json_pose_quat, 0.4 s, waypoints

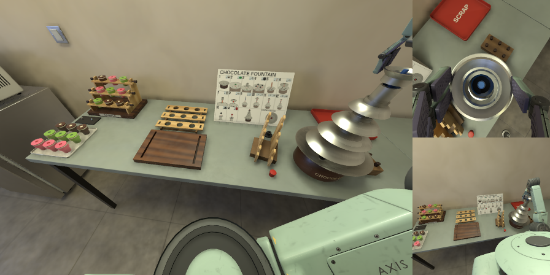R 667 -453 423, 28 -41 -87, -83 -56 0, 77. Base. Camera 237 10 550, 70 9 -71, 12 -99 0
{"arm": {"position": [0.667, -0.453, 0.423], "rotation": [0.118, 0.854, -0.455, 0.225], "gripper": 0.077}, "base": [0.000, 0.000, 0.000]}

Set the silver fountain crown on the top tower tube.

{"arm": {"position": [0.668, -0.455, 0.416], "rotation": [0.109, 0.852, -0.457, 0.230], "gripper": 0.069}}
